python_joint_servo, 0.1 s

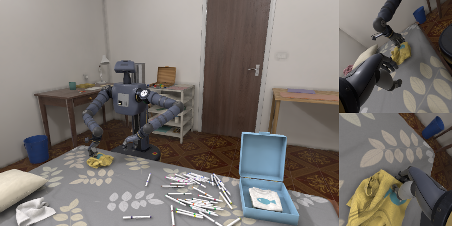R joints 62 -3 -84 62 53 -99 152, 522 46 20, -2 32 -95, 4 -95 -32, 0, tips 17 48 118, 21 63 124, 4 63 123, -12 64 122, -28 65 109. L joints 42 81 -62 102 129 -47 -75, 442 322 128, 8 -20 -98, -35 91 -21, 34, tips 15 -23 124, 21 -71 125, 4 -72 125, -13 -72 122, -28 -74 109. Torso joints 374. Base. Camera 1508 1233 791, -84 -46 -28, -48 88 0
right.servo_j([1.076, -0.050, -1.466, 1.082, 0.927, -1.735, 2.656])
right.gripper.move(0.000)
right.move_thumb(0.017, 0.048, 0.118)
right.move_index(0.021, 0.063, 0.124)
right.move_middle(0.004, 0.063, 0.123)
right.move_ring(-0.012, 0.064, 0.122)
right.move_little(-0.028, 0.065, 0.109)
left.servo_j([0.737, 1.416, -1.090, 1.784, 2.253, -0.814, -1.313])
left.gripper.move(0.034)
left.move_thumb(0.015, -0.023, 0.124)
left.move_index(0.021, -0.071, 0.125)
left.move_middle(0.004, -0.072, 0.125)
left.move_ring(-0.013, -0.072, 0.122)
left.move_little(-0.028, -0.074, 0.109)
torso.move(0.374)
base.move(0.000, 0.000, 0.000)

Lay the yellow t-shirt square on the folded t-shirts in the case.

right.servo_j([1.089, -0.037, -1.486, 1.096, 0.962, -1.700, 2.667])
right.move_thumb(0.020, 0.066, 0.109)
right.move_index(0.020, 0.045, 0.118)
right.move_middle(0.004, 0.056, 0.122)
right.move_ring(-0.012, 0.061, 0.122)
right.move_little(-0.028, 0.062, 0.109)
left.servo_j([0.737, 1.417, -1.090, 1.784, 2.253, -0.815, -1.312])
left.gripper.move(0.033)
